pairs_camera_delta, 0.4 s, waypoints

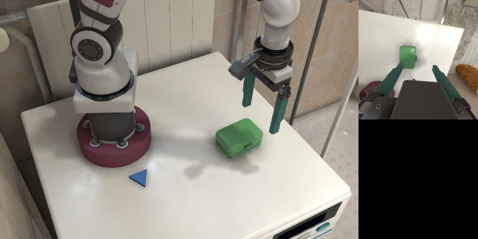R 168 -11 817, 1 70 71, 50 62 -61, 80. Camera 710, -1 -70 -71

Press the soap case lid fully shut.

done
